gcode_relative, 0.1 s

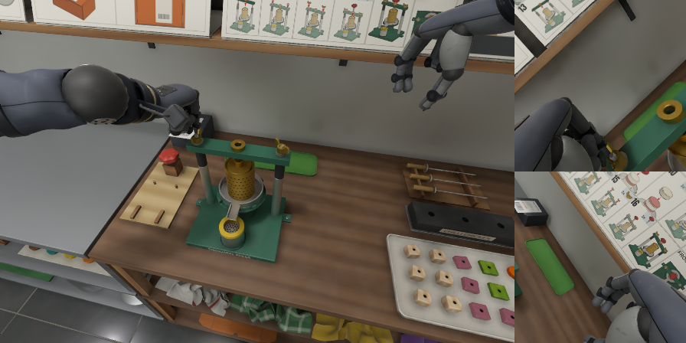R 499 -188 383, 0 0 -100, 94 34 0, 37, tips 15 21 125, 24 73 125, 6 72 125, -10 40 66, -21 39 60. L 538 191 251, 28 -8 -96, -91 29 -29, 0, tips 21 -44 80, 18 -45 124, 6 -44 74, -10 -40 66, -23 -39 59. Base. Camera 128 13 572, 68 8 -73, 11 -99 0

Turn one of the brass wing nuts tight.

T1 G91 G1 X-0.5 Y4.6 Z1.0 A-0.3 B0.0 C0.0 S36.7
T2 G91 G1 X-1.6 Y-2.1 Z0.1 A0.1 B-0.1 C-2.0 S0.0
